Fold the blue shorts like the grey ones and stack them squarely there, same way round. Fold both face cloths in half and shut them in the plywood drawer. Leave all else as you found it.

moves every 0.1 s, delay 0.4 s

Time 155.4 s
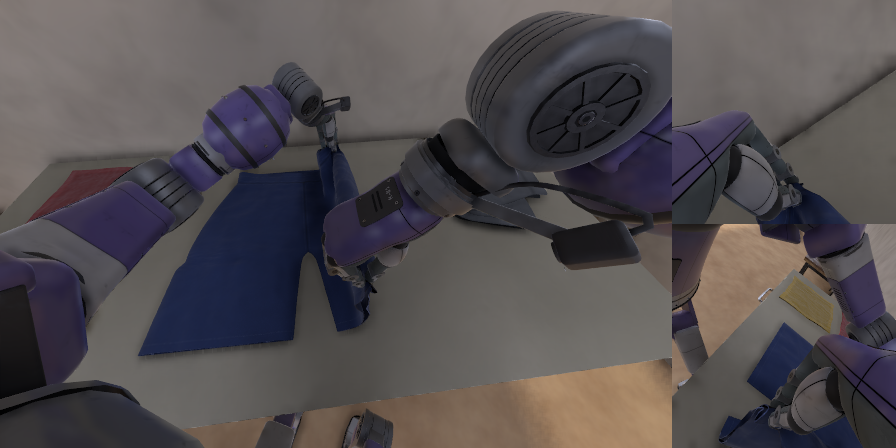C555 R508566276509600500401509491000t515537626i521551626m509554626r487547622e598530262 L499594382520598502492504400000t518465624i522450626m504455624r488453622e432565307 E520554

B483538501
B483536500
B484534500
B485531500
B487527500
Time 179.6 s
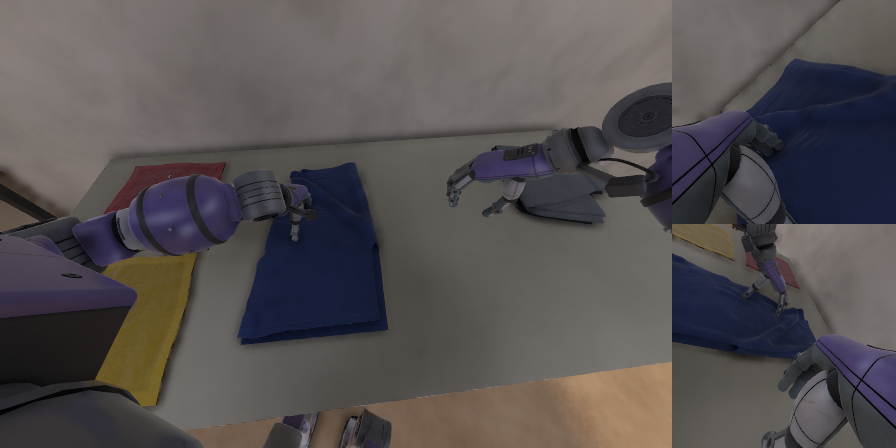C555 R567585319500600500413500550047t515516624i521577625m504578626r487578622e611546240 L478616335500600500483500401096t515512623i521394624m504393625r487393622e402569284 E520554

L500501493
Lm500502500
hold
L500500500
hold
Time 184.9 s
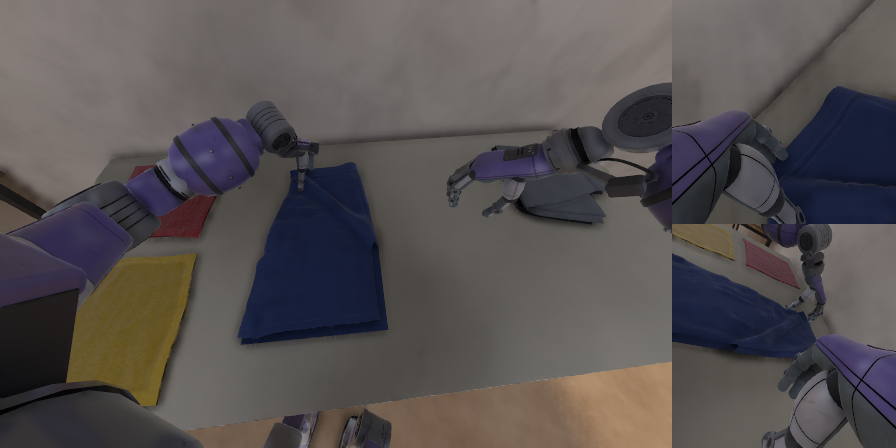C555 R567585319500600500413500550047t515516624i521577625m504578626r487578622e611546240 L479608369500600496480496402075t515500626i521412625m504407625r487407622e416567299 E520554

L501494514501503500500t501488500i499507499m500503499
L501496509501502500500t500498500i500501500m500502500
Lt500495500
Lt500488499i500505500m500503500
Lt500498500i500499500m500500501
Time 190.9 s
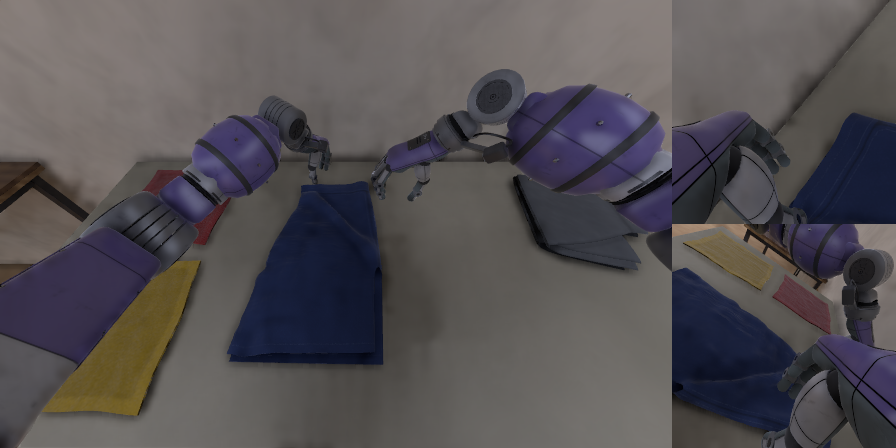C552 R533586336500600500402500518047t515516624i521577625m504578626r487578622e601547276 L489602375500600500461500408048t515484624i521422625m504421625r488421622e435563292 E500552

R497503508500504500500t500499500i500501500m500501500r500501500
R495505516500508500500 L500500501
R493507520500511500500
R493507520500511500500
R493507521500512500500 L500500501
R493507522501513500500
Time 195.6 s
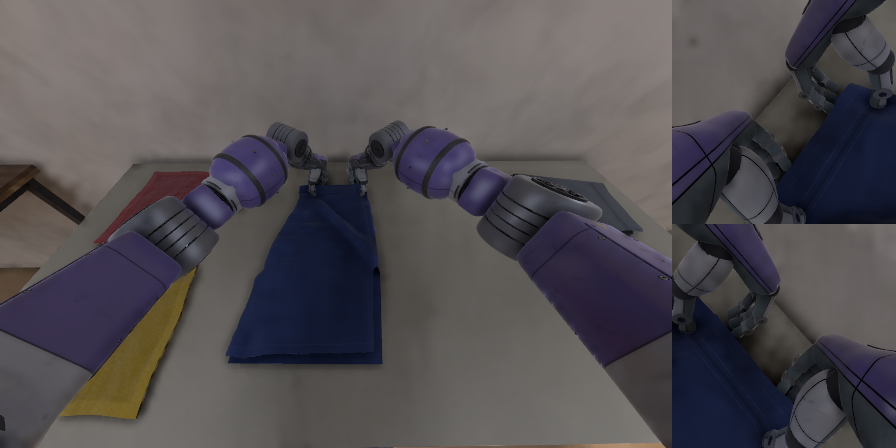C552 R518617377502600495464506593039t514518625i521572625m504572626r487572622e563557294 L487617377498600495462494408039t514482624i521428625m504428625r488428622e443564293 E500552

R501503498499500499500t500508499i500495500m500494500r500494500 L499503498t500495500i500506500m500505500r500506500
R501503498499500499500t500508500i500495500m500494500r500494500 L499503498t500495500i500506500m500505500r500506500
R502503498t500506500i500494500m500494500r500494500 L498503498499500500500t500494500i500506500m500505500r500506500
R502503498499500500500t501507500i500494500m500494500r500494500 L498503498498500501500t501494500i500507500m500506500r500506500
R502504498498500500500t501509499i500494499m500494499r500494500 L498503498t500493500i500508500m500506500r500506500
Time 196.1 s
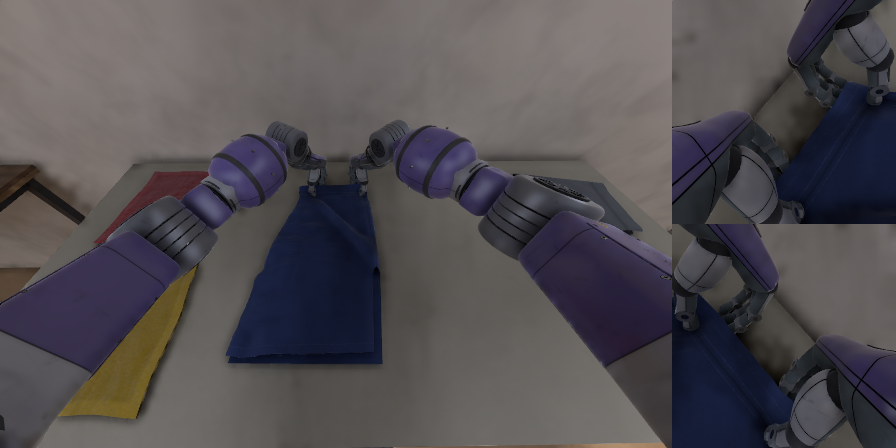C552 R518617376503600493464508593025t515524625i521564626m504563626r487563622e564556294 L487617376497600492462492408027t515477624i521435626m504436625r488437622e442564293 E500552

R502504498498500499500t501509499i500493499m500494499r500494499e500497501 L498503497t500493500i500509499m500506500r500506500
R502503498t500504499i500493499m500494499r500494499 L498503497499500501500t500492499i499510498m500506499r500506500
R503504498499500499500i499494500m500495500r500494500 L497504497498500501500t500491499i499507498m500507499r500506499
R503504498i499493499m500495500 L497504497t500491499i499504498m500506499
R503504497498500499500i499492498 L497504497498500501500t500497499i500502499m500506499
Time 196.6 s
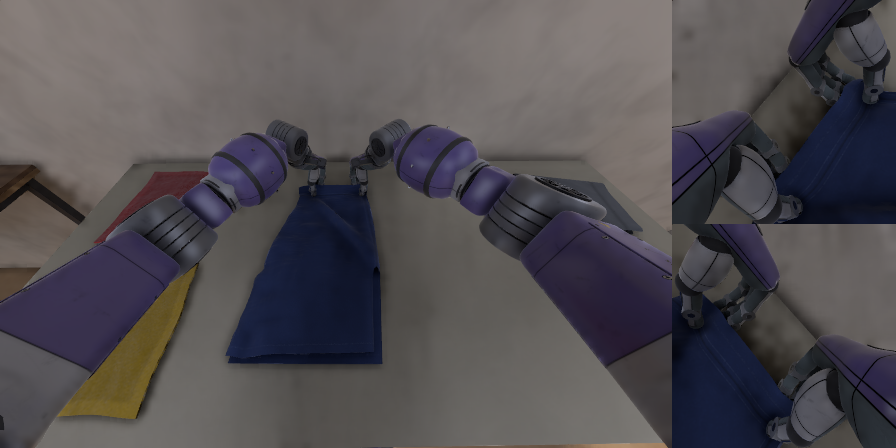C552 R518617375503599490464510593011t515530625i522558626m504554626r487553622e564556294 L486617375496599491462490408014t515472625i522442627m504444626r487446622e442564293 E500552

R504504497t501511497m500496498 L497504497498500501500t501482494i499512496m501506497r500501500
R504503497498500499500t502527490i499485493m501492495 L497504498498500501500t503468486i498522491m501510494
Rt504540481i498477488m502488492 Lt505457477i497528486m501513491
Rt505541478i496475487m502487492 Lm501513492
L497504499
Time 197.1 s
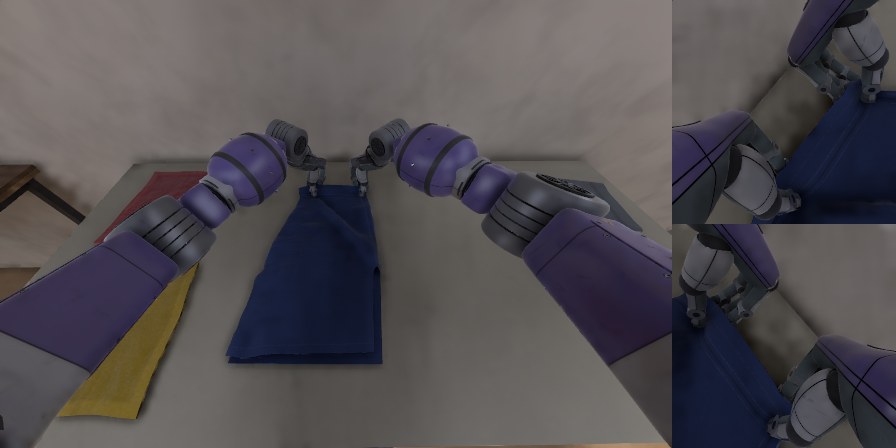C552 R518617374504599488463512592005t515530625i521552626m504549626r487547622e564555294 L486617374495599489461488409006t515468625i521446626m504449627r487453621e442564293 E500552

Ri497474486
R503504500t504538479i496473486m503486492 Lt505458478m502513493
Rt504539479i496472486 Li497528486
Lt505458477
Rm503486492 Li496529485m503514493
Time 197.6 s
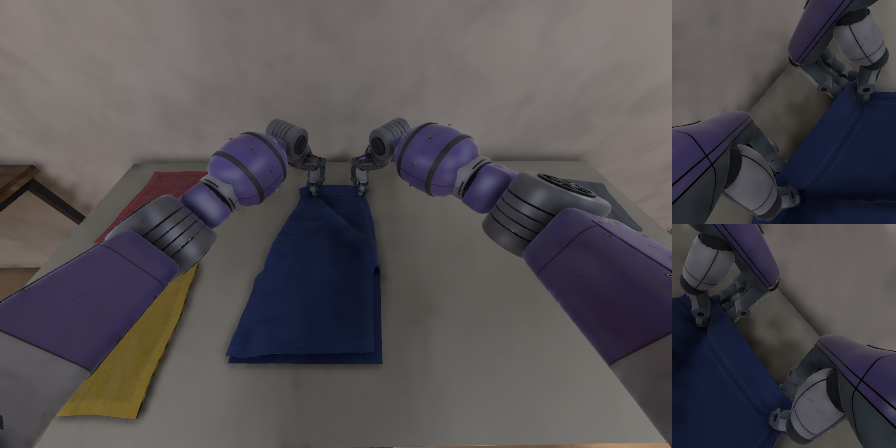C552 R519617373504599487463513592000t517537623i522553626m503549626r487547622e565555294 L486617373495599488461487409002t516465624i521448626m503450625r487453621e442564293 E500552

Lt505458477i497530485m504514493
hold
Ri496471485
R503501499 L497502498
R502497496501501500500 L497498495501499500500m503515492
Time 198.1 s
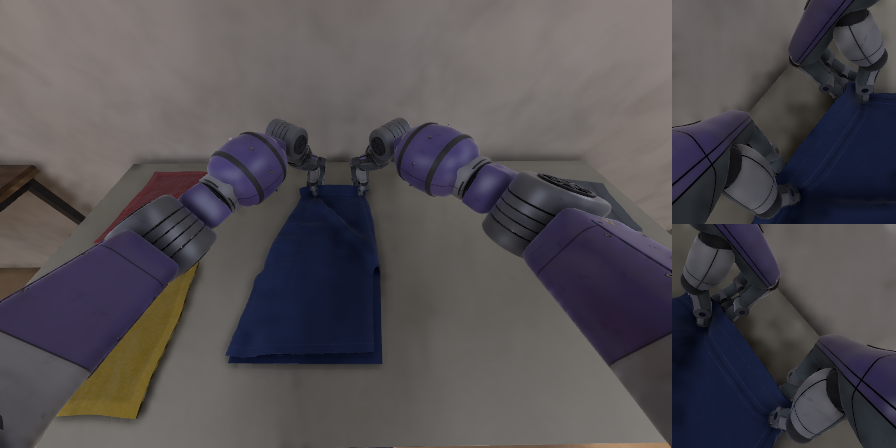C552 R519617373504599487463513592000t517537624i522553626m503548626r487547622e564555294 L486617373495599488461487409001t517464624i522447627m504449626r487453621e442564293 E500552

R502493494503501500500 L497493493502499500500
R503489492503500501500 L497489492503500500500
R503487492503500501500t504539479 L498486492503500499500
R502486492503500501500 L498487492503500499500m502515491
R502486492503500501500 L498487492503500499500
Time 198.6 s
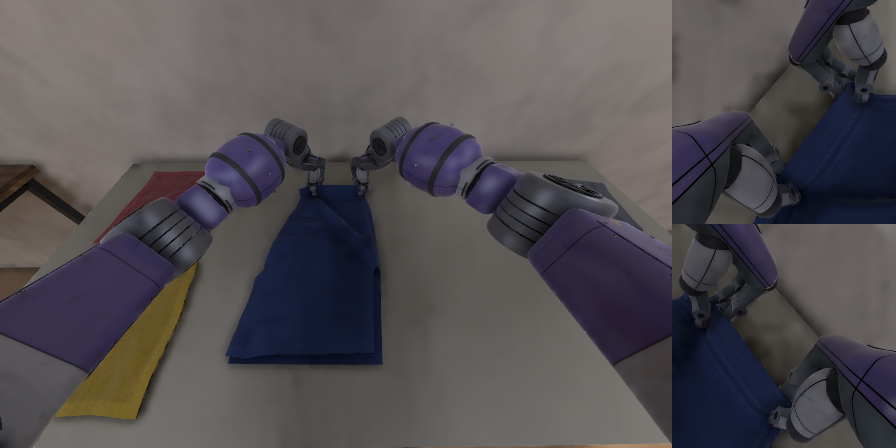C552 R519616372504599488464512592000t517538623i522553627m503548626r487547622e566555293 L486616372496599489462488408000t517464624i521447626m503450626r487453621e441565292 E500552

R502485492503500501500t504539478 L499486492503500499500
R502486492503500501500 L499485492503500499500e486499496
R501486492503500501500 L498486492503500499500e486498497
R501487492503500501500 L499488493503500499500
R501488493503500501500 L499489493502500499500
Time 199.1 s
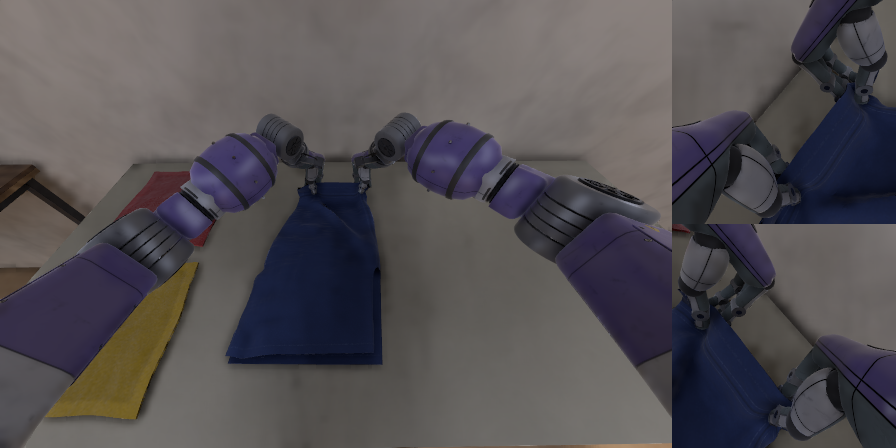C552 R519609368502600494463506593000t517539624i522554627m503548626r487547622e574555291 L486609368498600495461494408000t517464624i522447626m504450627r487453621e434567289 E500552

R501492495 L499491495502500499500
R501496498
hold
R501500500
hold
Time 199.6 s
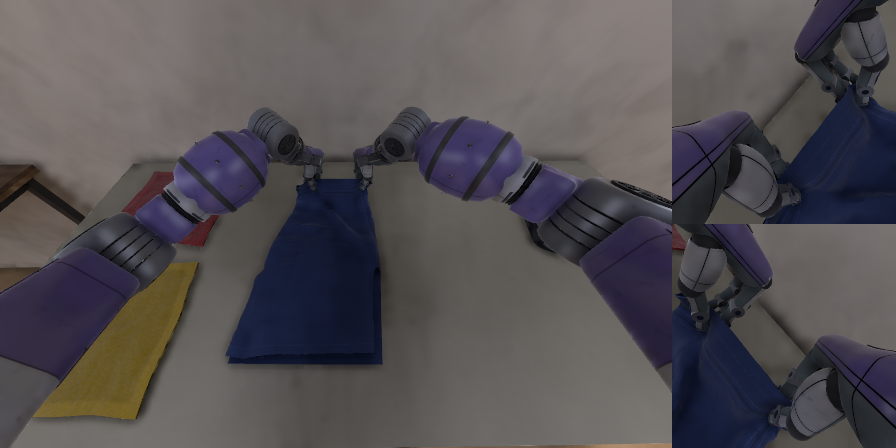C552 R519603364500600500463500593000t517539624i522554627m503548626r487547622e581554289 L486603365500600500461500408000t517464624i522447626m504450627r487453621e428567287 E500552

R501497497e504495500 L500497497
R501492493501501500500 L500492493
R501488488 L499487489501500500500
R501486486502500500500 L499485487502500500500
R500485486 L499485485502500501500
R501484486502500500500 L499485485
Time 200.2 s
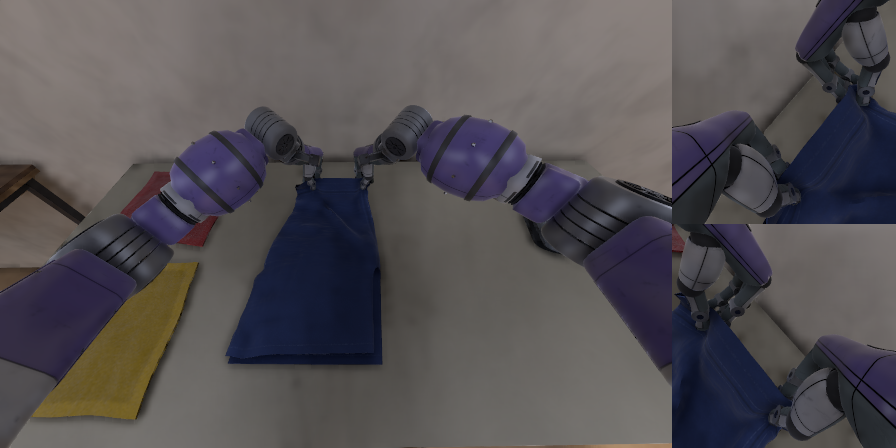C552 R519602364500600500463500593000t517539624i522554627m503548626r487547622e582553288 L486602364500600500461500408000t517464624i522447626m504450627r487453621e426567287 E500552

R501484485 L500485485501500500500
R501483484502500500500 L499484484502500500500
R501483484 L499484484502500500500
R501484485502500500500 L499484485502500500500
R500485485 L500485485i496530484
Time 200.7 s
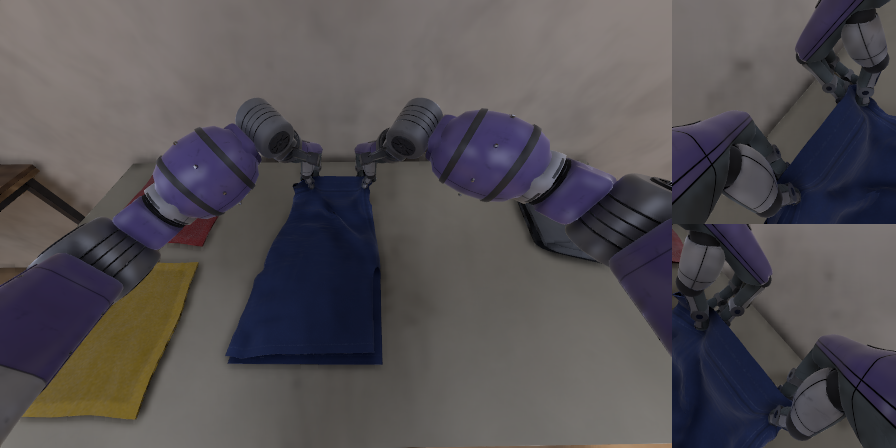C552 R519595357500600503464497593000t517539624i522554627m503548626r487547622e587550286 L486594357500600503461503408000t517464624i522447626m504450627r487453621e422567285 E500552

R501485486501500499500 L500485486501500500500
R501485486501500499500 L499485487501500500500
R500487487501500500500 L499487487501500500500
R500490491501500500500 L499490490501500500500
R501495496
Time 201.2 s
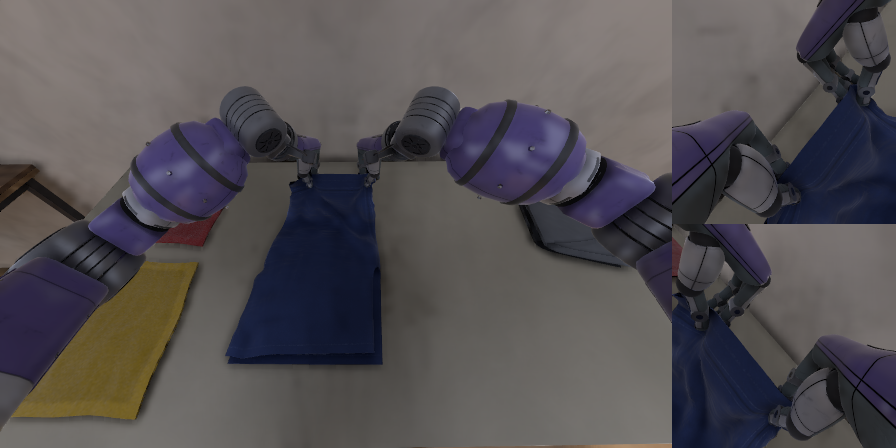C552 R519586349499600507464493593000t517539624i522554627m503548626r487547622e592548284 L486586349500600507461506408000t518463624i522447627m504450627r487453621e418566283 E500552

hold
hold
hold
L500500500 B497500500
B487500500
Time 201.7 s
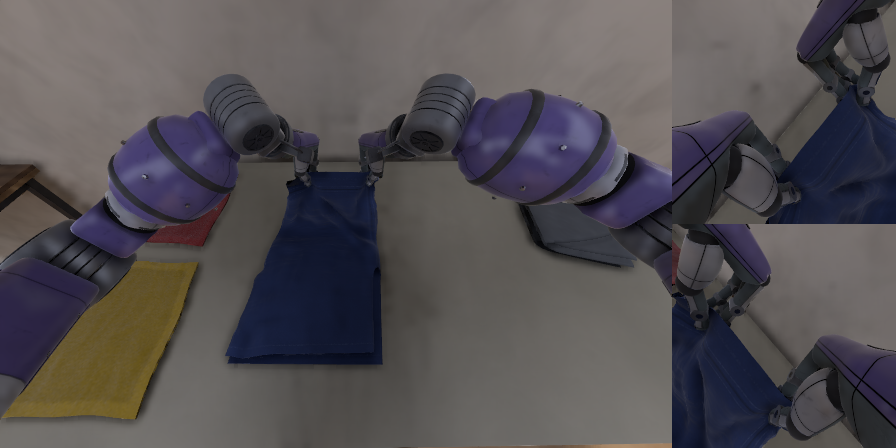C552 R519581344500600509464492593000t517539624i522554627m503548626r487547622e594546283 L486581344501600509461508408000t518463624i522446627m504450627r487453621e416565283 E500552

B472500500
B458500500
B446500499
B440500499
B437500499
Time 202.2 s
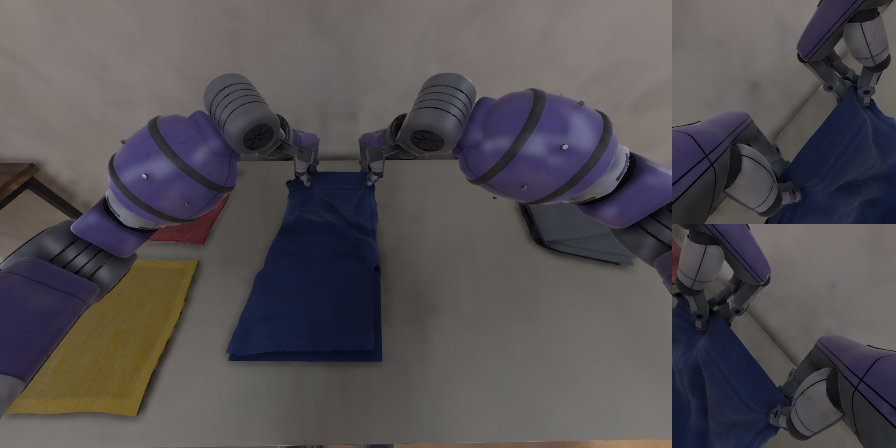C552 R519581344500600508464492593000t517539624i522554627m503548626r487547622e594546283 L486581344501600508461508408000t518463624i522446627m504450627r487453621e416565283 E500552

B438500500
B441500500
R500500500 B450500500
B461500499
B475500500
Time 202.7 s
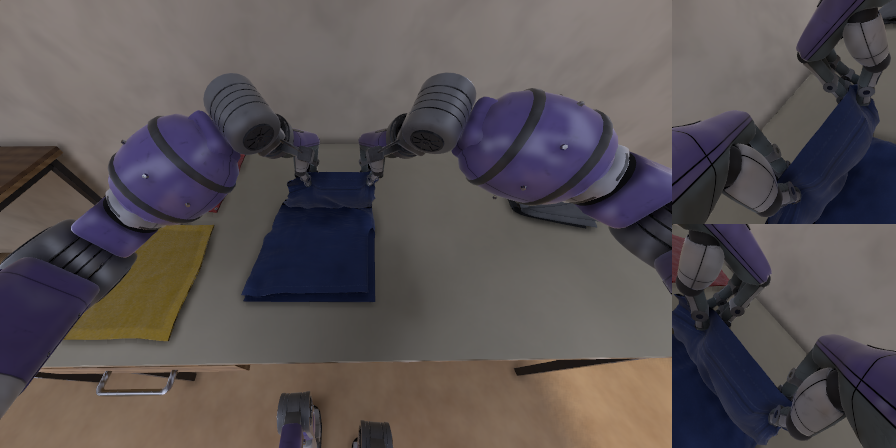C552 R519581344500600509464492593000t517539624i522554627m503548626r487547622e594546286 L486581344501600509461508408000t518463624i522446627m504450627r487453621e416565286 E500552

B490500500
hold
hold
hold
hold
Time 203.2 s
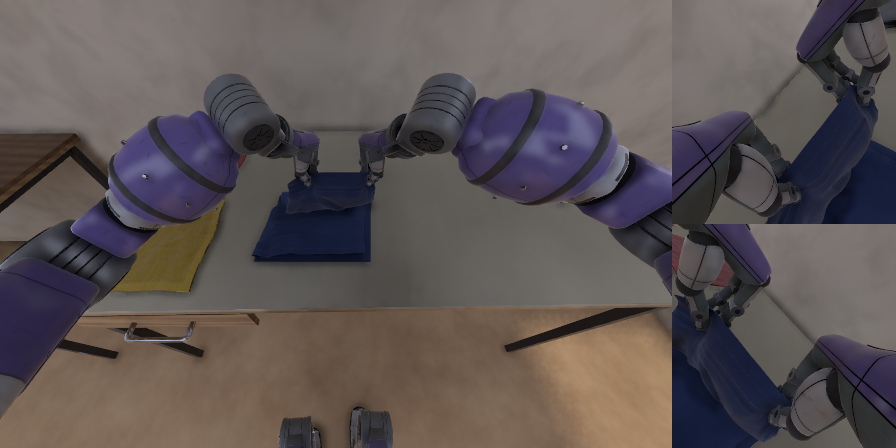C552 R519580344500600509464492593000t517539624i522554627m503548626r487547622e594546284 L486580344501600509461508408000t518463624i522446627m504450627r487453621e416565284 E500552

hold
hold
hold
R500500500 L500500500
hold
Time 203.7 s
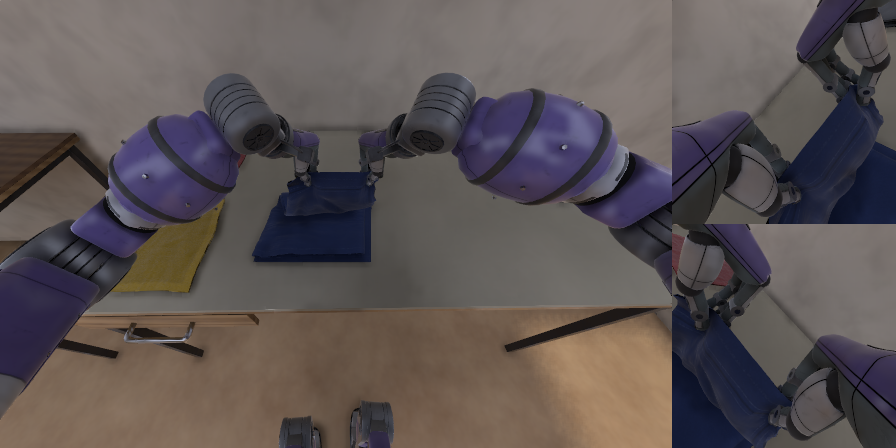C552 R519581344500600509464492593000t517539624i522554627m503548626r487547622e594546283 L486581344501600509461508408000t518463624i522446627m504450627r487453621e416565283 E500552

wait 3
R500504495502500500500 L500504495502500500500
R500508490504500500500 L500508490504500500500
R500510487506500500500 L499510486506500500500
R500510486506500500500 L499510486506500500500
R500511486506500500500 L499511487506500500500
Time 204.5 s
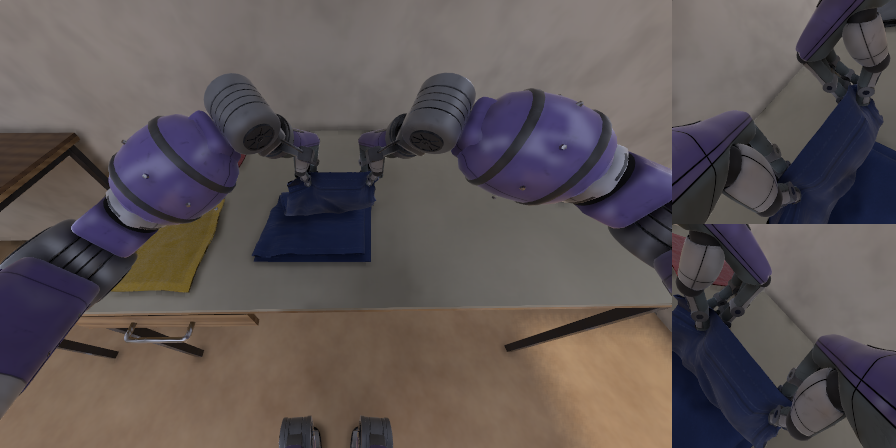C552 R519581344500600509464492593000t517539624i522554627m503548626r487547622e594546283 L486581344501600509461508408000t518463624i522446627m504450627r487453621e416565283 E500552

R500512486506500500500 L499511487506499500500
R500512486506500500500 L500512486506500500500
R500512486506500500500 L500512485506500500500i495531484
R500513485506500500500 L499513485507500500500
R501514485507500500500 L499514485507499500500
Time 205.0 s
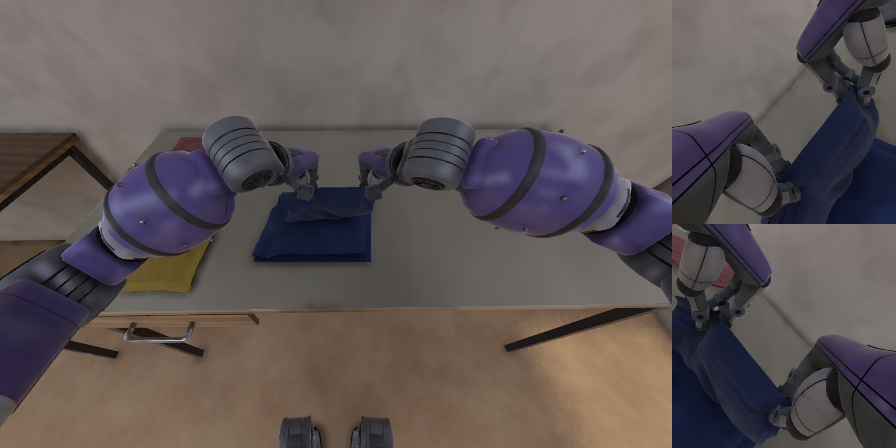C552 R518586337500598519464482591000t517539624i522554627m503548626r487547622e597551278 L485586338501598519461518409000t518463624i522446627m504450627r487453621e412570277 E500552

R501514485507500500500 L500514485507499501500
R500515485507500500500 L500514485507500501500
R500515485507500499500 L500515484507500500500
R500515485507500499500e503510490 L499515484506500500500
R501515484506500500500 L500515484506500500500
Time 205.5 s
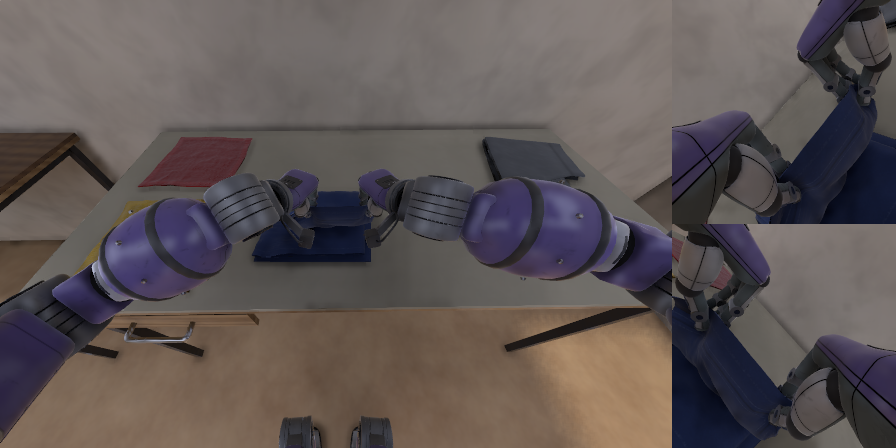C552 R518593330500595531464471589000t517539624i522554627m503548626r487547622e600557273 L485593331501595531462529412000t518463624i523446627m504450627r487453621e409576269 E500552

R501514485506500500500 L500514486507500500500
R500515486506500500500 L500515486507500500500e495506482
R500514486506500500500 L499514486506500500500
R500514487506500500500 L500514487505500500500
R500513487506500500500 L500514488505500500500
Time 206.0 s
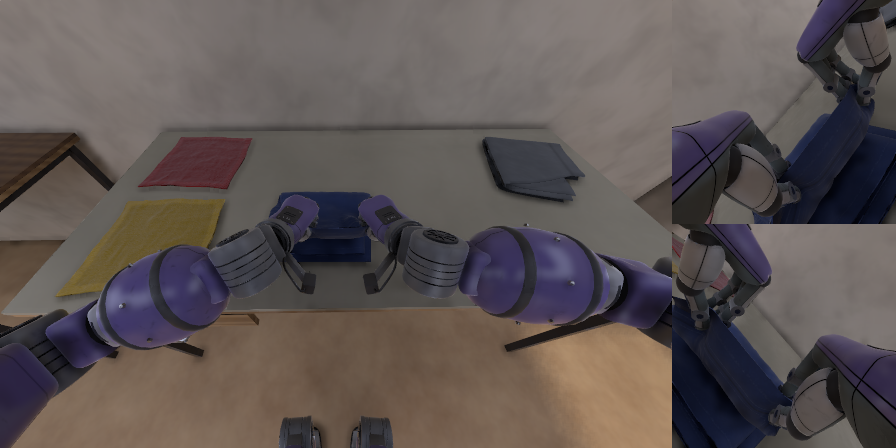C552 R518600323500591542463461585000t517539624i522554627m503548626r487547622e602563267 L485600323500591542462539416000t518463624i523446627m504450627r487453621e406581259 E500552

R500513488505500500500 L499513488506500501500
R500513488505500500500 L499513488506500500500
R501512490505500500500 L500512489505500500500
R501512490505500500500 L500512490504500500500
R501508493 L500507494
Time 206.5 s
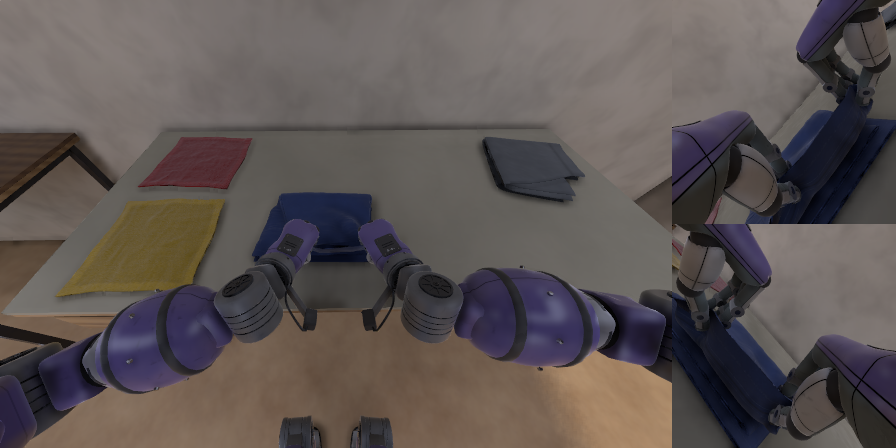C552 R518607316500586552463452580000t517539624i522554627m503548626r487547622e602570260 L485607317501586551462548421000t518463624i523446627m504450627r487453621e404585250 E500552

R500503497 L500503498501500500500
hold
hold
hold
Rt502531484i497477489m501493494r500505500 L499500499t502467483i496524489m501509494r499495501
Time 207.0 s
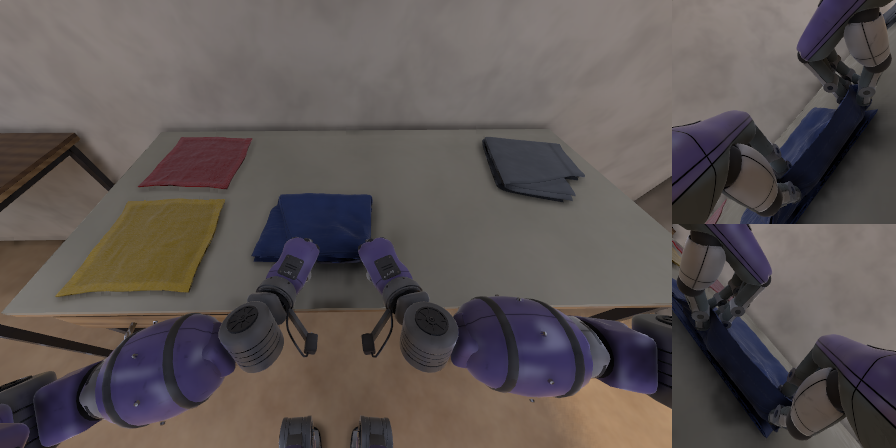C552 R518612312500582558463446576000t517539624i522554627m503548626r487547622e602574255 L485612313501582557462553424000t518463624i523446627m504450627r487453621e403587242 E500552

R500500499499500500500t499507496i499498498m500510499r499517501 Lt499491495i498503497m500491498r499485502
Rt498482501i499519500m500529502r499525501 L500500499499500500500t497516500i499481499m500477499r499476501
R500499499499500500500t498474501i499522499m501528501r500522500 L500500499t497523501i499477499m500475499r500478500
R500499499t499472501i499523498m502519499r502512499 L500499499499500500500t497526501i499477498m500480500r502487499
R500499499499500500500t499487500i500510498r501509499 Lt499513500i499490499m500491500r501490499
R500500499t500497500i500503499 L500499499t500503500m500498500
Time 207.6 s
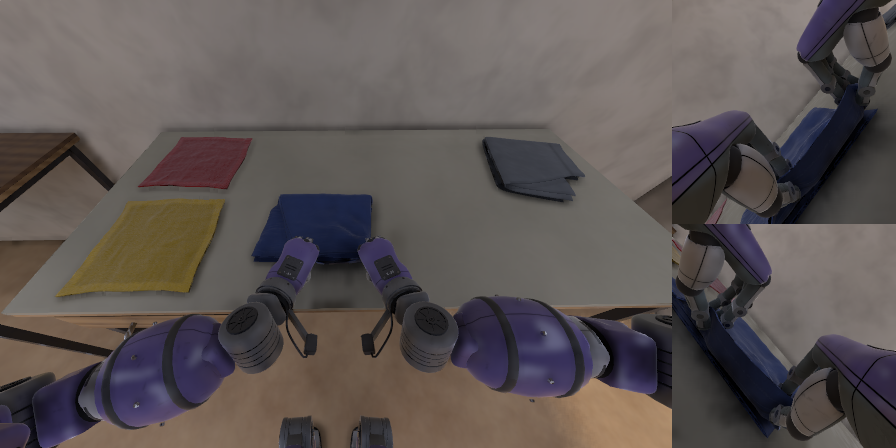C552 R518612312500582557463447577000t517540623i522557627m502554625r486557623e602574255 L485612312501582557462553424004t518462623i522443627m504444626r486443623e403587242 E500552

R500500499499500500500 L500500499499500500500i500501500
R500500499t500502500 L500500499
R500500499 L501499499499500500500
R500500499499500500500
R500500499 L500500499
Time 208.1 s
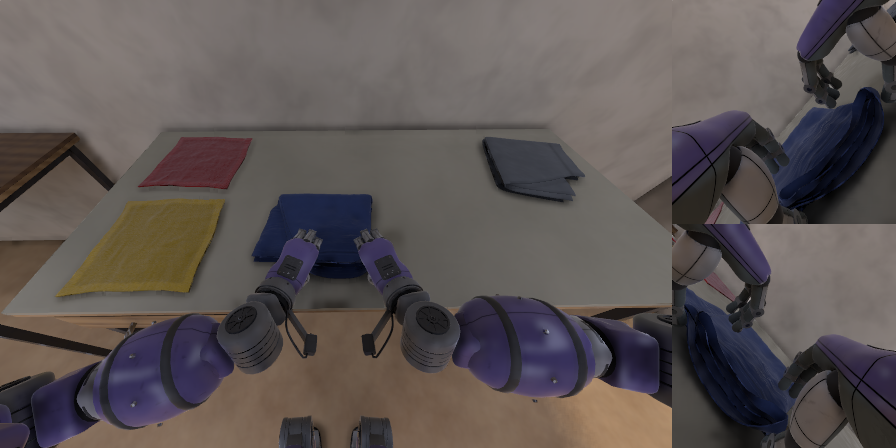C552 R518612312500583556463448577050t515514624i521579625m504578625r487578622e602574255 L485612312501583556462552423050t515486624i521421625m504421625r487422622e403587242 E500552

R500499498 L500500498499500500500
R500499493498500500500 L500500493498500500500
R500500488496500500500e502498500 L500499488497500500500
R501500485496500500500e502498500 L499500485495500500500
R501499484496500500500 L500499484495500500500
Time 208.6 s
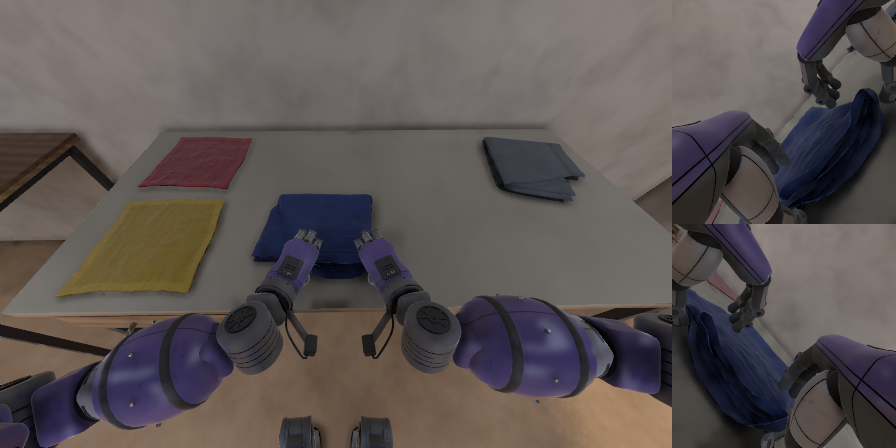C552 R518612311500584555463449578049t515515624i521579625m504578625r487579622e602574255 L485612311500584555462551423049t515485625i521421625m504421625r487421622e403587242 E500552

R501499483494500500500 L499500483494500500500e498498498
R501499483493500500500 L499499483494500500500e497497499
R502499484491500500500 L498499484491500500500
R502500487490500500500 L497499486489500500500
R501500494493500500500 L498498493492499500500
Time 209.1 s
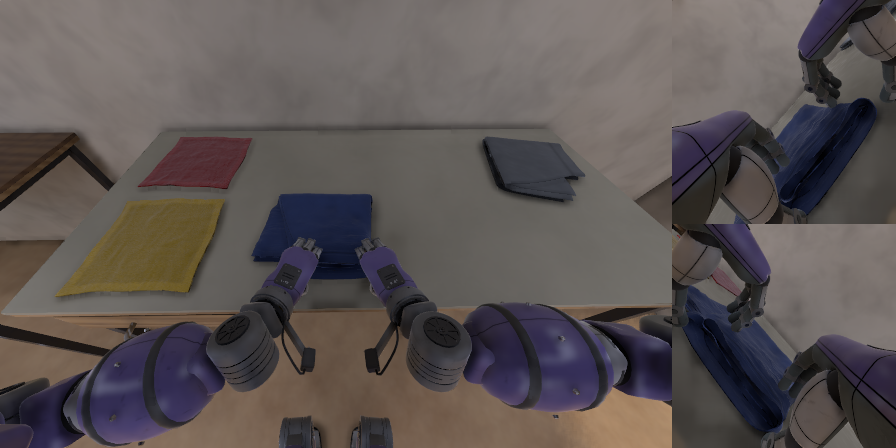C552 R518611304500587549463454581049t515515624i521579625m504578625r487579622e603573254 L485611304501587549462545419049t515485625i521421625m504421625r487421622e402587240 E500552

L499498499496499500500
hold
hold
hold
R501493508498503500500 L499494508499500500500
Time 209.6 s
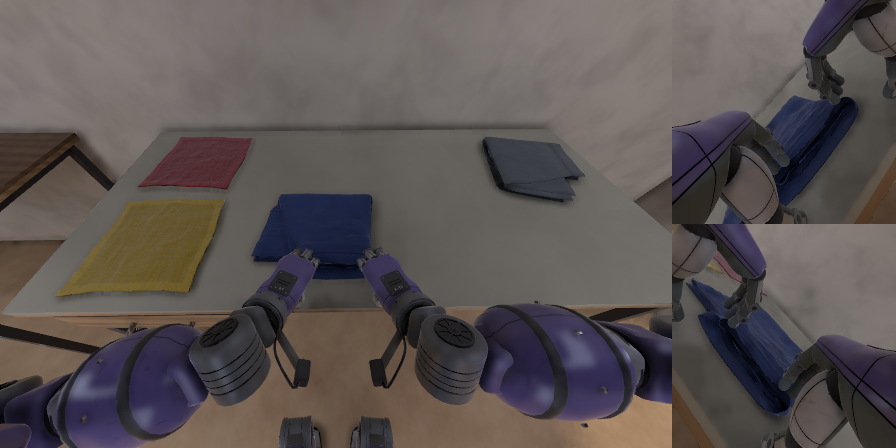C552 R519611297500593537463466586049t515515624i521579625m504578625r487579622e604572254 L484611298500593536463534414049t515485625i521421625m504421625r487421622e401586241 E500552

R501486517496505501500 L498487516497501500500
R501483522495505502500 L497484522496501501500
R501484523495505502500 L496485523496500501500
R501485525496505502500 L496487525496500500500
R501487526496505501500e494490518 L495488526496501499500e498487522
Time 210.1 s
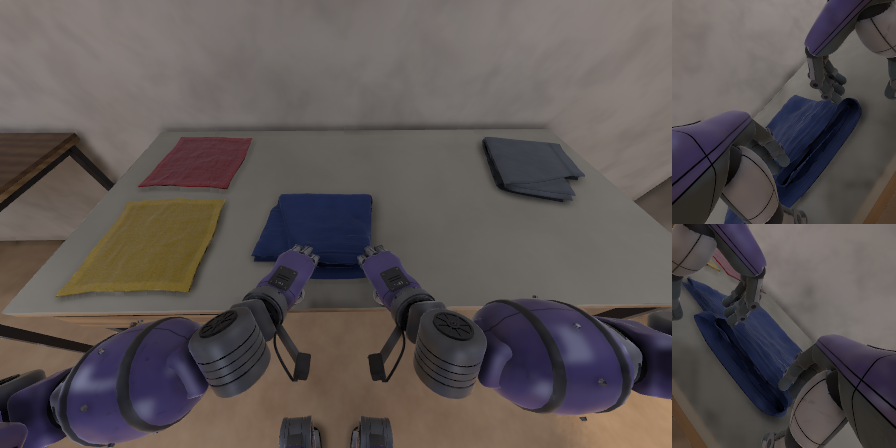C552 R519610300501594535466467588049t515515624i521579625m504578625r487579622e604572255 L484609300500594535463532413049t515485625i521421625m504421625r487421622e401586243 E500552

R500488527495508500500e489491522 L494488528494501499500e497485521
R500489528494510499500 L493489529493500498500e497485520
R500490530493512499500 L492490530492500497500
R500491531493512498500 L490491530491500496500
R500490533493512498500 L489489533491500496500
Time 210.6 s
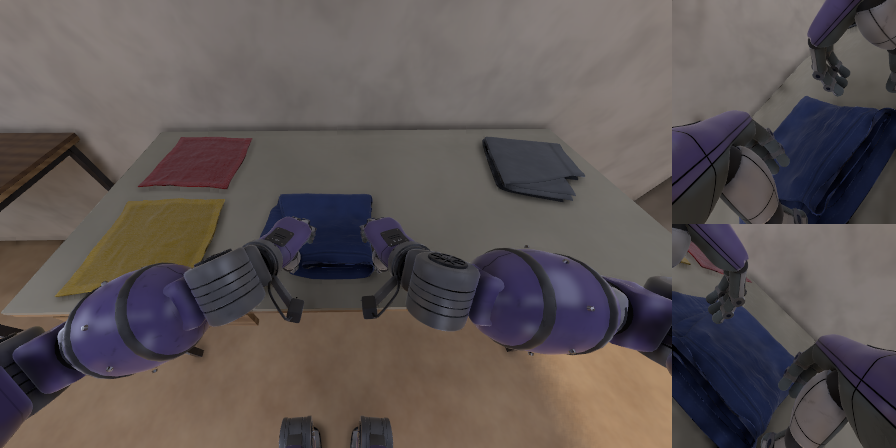C552 R520602312501596527475474593049t515515624i521579625m504578625r487579622e601568263 L482602312500596527461525411049t515485625i521421625m504421625r487421622e402581253 E500552

R500491534493512498500 L489491534491500496500
R500493534493512498500 L490493534492501496500
R500496534493512498500e476491521 L491496534492501497500
R499499535493513498500 L492498535492500498500
R499501534494513498500 L493502534493500499500
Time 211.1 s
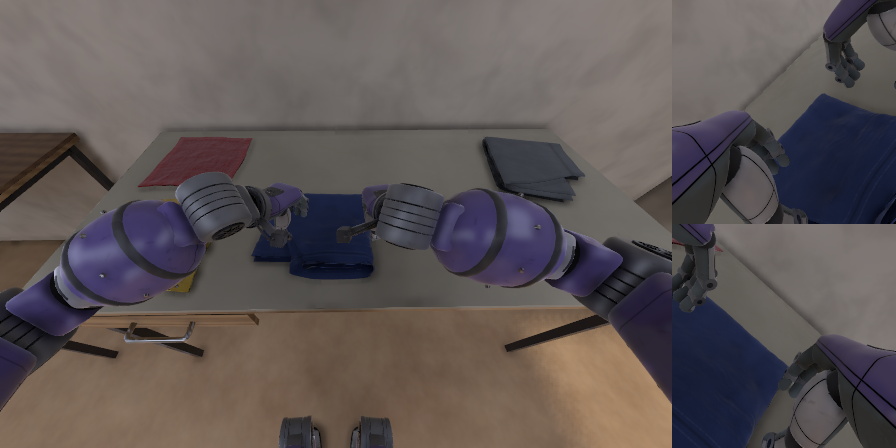C552 R520597327508599514495487599049t515515624i521579625m504578625r487579622e592566275 L477597328506599512462513408049t515485625i521421625m504421625r487421622e401573263 E500552

R499504533494512498500 L493505533494501500500
R499507531494512498500 L493507531495501501500
R498510529495511498500 L495509529495500501500
R498511528496511498500 L496511528495500500500
R498512527496510498500 L496512527496500500500
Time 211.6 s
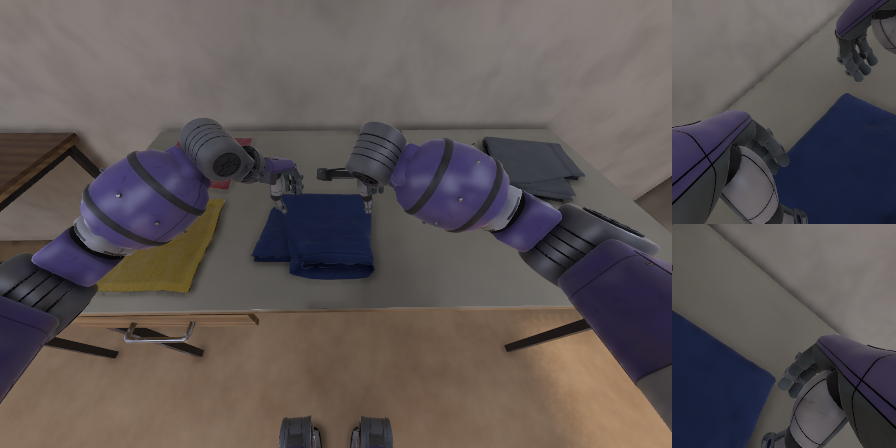C552 R520596344512599498517500598049t515515624i521579625m504578625r487579622e578562286 L473596345510599497462501408049t515485625i521421625m504421625r487421622e406569273 E500552

R498512526496510499500 L496512525496500501500
R498513524496509499500 L497513524496500501500
R498513521496508499500 L497512522497501501500
R499509513498505499500 L498508514
L499503505500500500500
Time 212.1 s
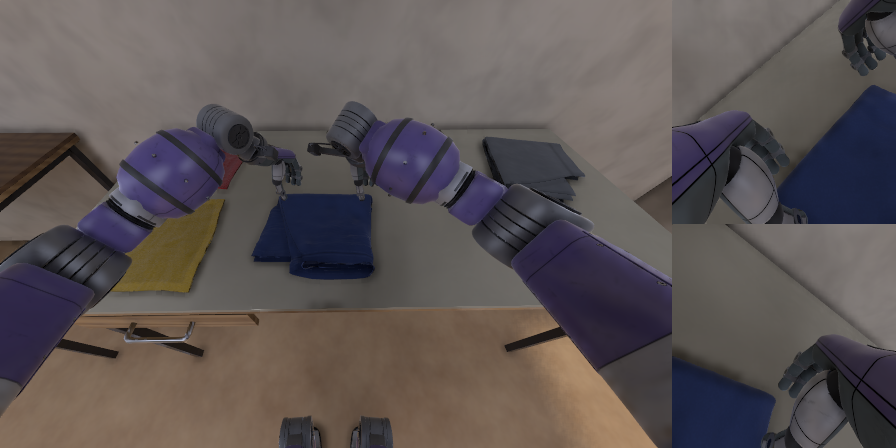C552 R520602359514598485536509593049t515515624i521579625m504578625r487579622e563560292 L471602359509599488461492408049t515485625i521421625m504421625r487421622e415566281 E500552

R501500500
hold
R500501500
R500505500 L499504500
R500508499 L500508499
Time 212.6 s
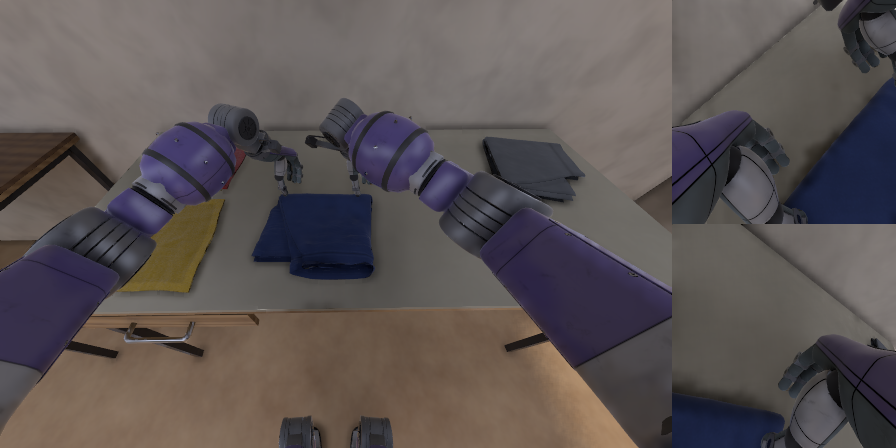C552 R519606365513597480545512588049t515515624i521579625m504578625r487579622e550557295 L470606366508598483460488409049t515485625i521421625m504421625r487421622e422564287 E500552

R500510498501500499500 L500511499501500500500
R500511498e502503499 L500511499
R500512498502500499500 L500512499501499499500
R500512499 L500512499501499499500
R500512498501499500500 L500512499502500499500
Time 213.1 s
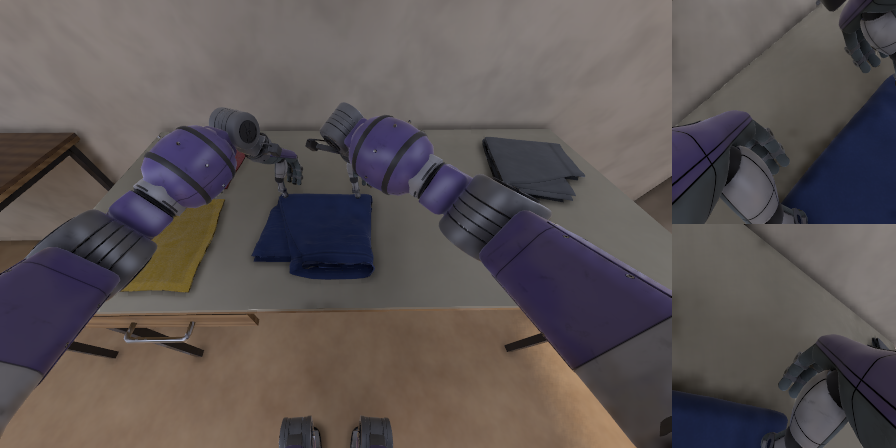C552 R519608365513597480545512589049t515515624i521579625m504578625r487579622e551557295 L470608366508598484460488409049t515485625i521421625m504421625r487421622e422565287 E500552

R500512498501499500500 L499512499
R500511498501500499500 L499511500501500500500
R499510499 L500509500e499501498
R500506499501500500500 L500506499501500500500e498500498
L500503500
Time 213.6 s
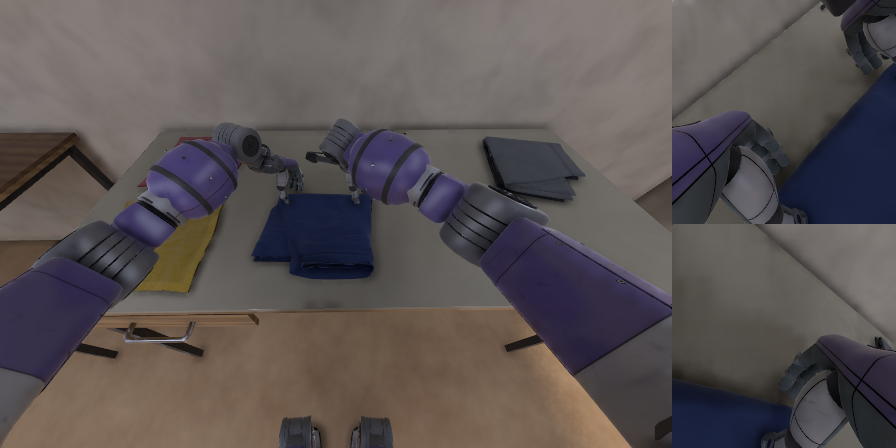C552 R519614364515597483544509589049t515515624i521579625m504578625r487579622e551560294 L470614366509599486460491409049t515485625i521421625m504421625r487421622e422568284 E500552

Rt501499501
hold
Rt501502500i500498500m500498500r500497500 Lt500497500i500502501m500503500r500503500
R500503500t501505500i500496500m500496500r500495500 Lt500495500i500505500m500505500r500505500
Ri500496500m500496500r500495500 Lm500505500r500505500
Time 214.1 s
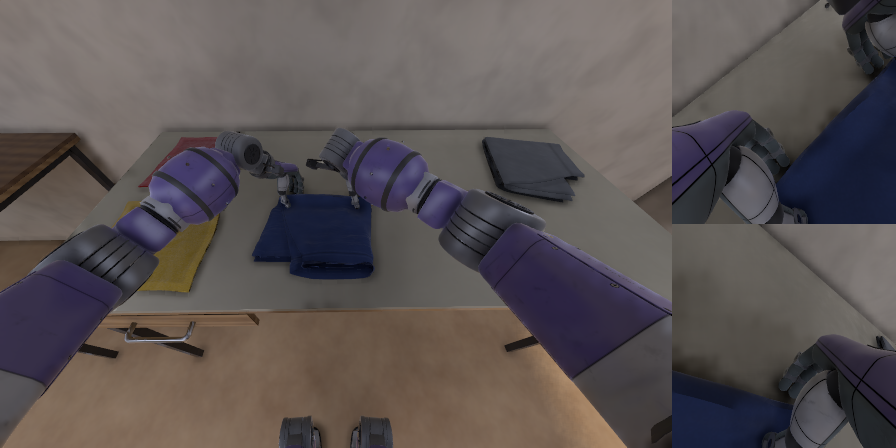C552 R519617364515598484544508589048t514516624i521579625m504578625r487579622e551562293 L470617366509599488461492408049t515485624i521421625m504422625r487421622e422569284 E500552

Ri500496500m500496500r500495500 Lt500495500i500505500m500505500r500506500
Rt501505500i500496500m500496500r500494500 Lt500495500i500504500m500505500r500506500
Rm500496501r500494500 Li500504500m500505500r500506500
Rt501505500i500496501m499496501r500494500 Lt500494500i500505500m500505500r500506500
Rt501506500m499495500r500494500 Li500505500m500505500r500506500
Ri500496500m500494499r500494500 Lt500493499i500505500m500505500r500506500
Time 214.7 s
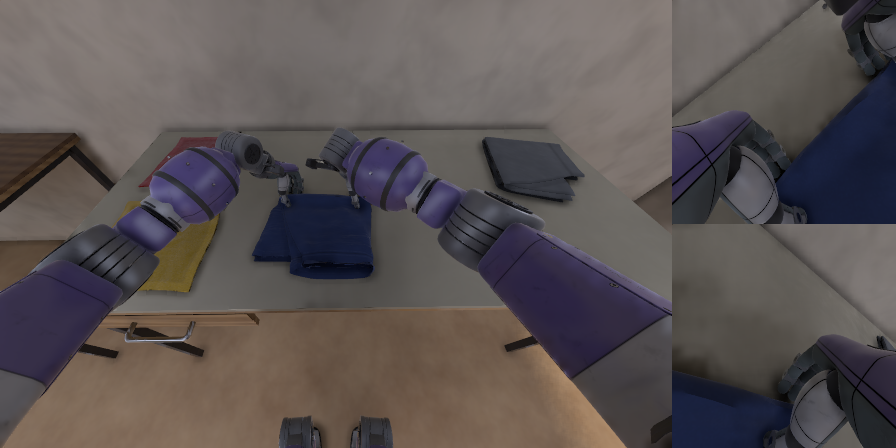C552 R519617364515598484544508589042t514518624i521574625m504574625r487573622e551562293 L470617366509599487460492408041t515483625i521426625m504427625r487427622e422569284 E500552

Rt501502500i500494500m500494500r500494500 L500503500t500492499i500505500m500505500r500506500
Ri500494500m500495500r500494500 Li500505500m500505500r500506500
Ri500494500m500495500r500494499 Lt499494500i500505500m500505500r500506500
Ri500494500m500494500r500493499 Lt499494500i500506500m500505500r500506500
Ri500494500m500495500r500494500 Lt499493500i500506500m500506500r500506500
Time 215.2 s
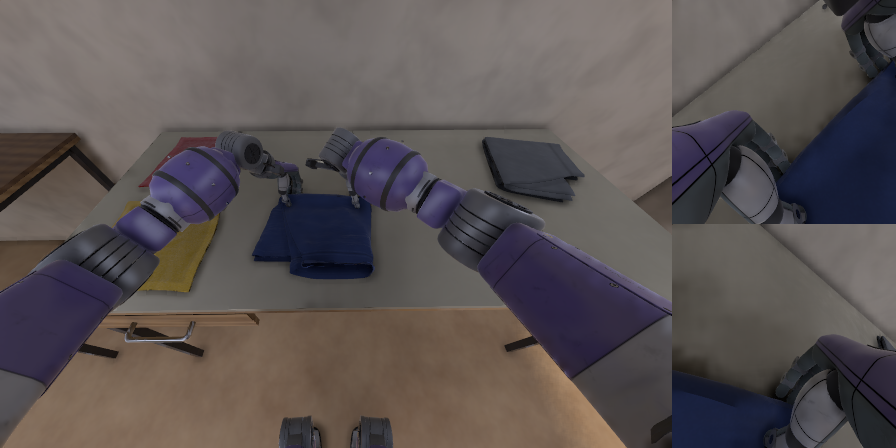C552 R519617364515598484544508589034t514519625i521569626m504567625r487564622e551562293 L470617366509599487461492408031t516480625i521433625m504435625r487437622e422569284 E500552

Ri500494500m500494500r500495500 Lt499498499i500507499m500506499r500506500
Ri500493500m500494500r501494500 Li500508499m500506499r500506499
Ri500493500m500494500r501493499 Li500507499m500506499r500505499
Ri500493499m500494499 Li500506500m500505500
Ri500492498m500493499 Li500506499m500505500
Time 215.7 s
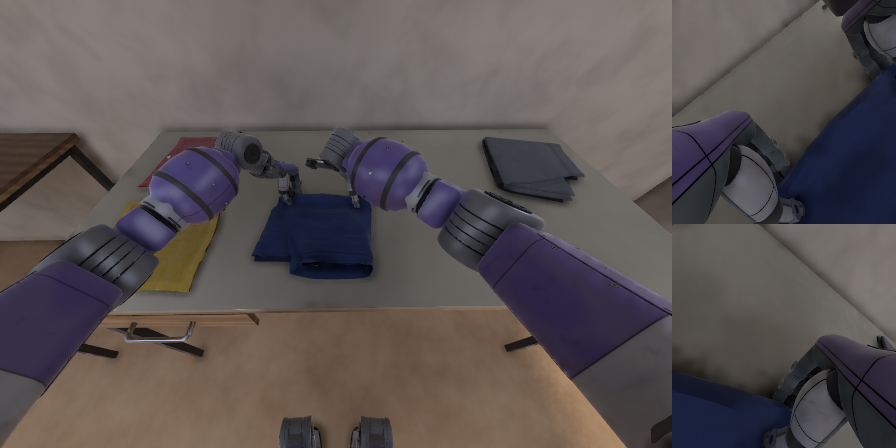C552 R519617364515598484544508589026t514518625i521560626m504559626r487555622e551562293 L470617366509599488461492408020t516476625i521439626m504443626r487446622e422569284 E500552

Rt502514498m500497498r500498500 Li500507499m500505500
Rt503530492i499486494m501494496 Lt500488499i500507498m500502499
Rt505544484i497479489m501490494 Lt502472493i498515494m500506496
Rt506543481i496477487m501487494 Lt504458483i497523488m501511493
Ri495479488 Lt504458480i498526487m501513493
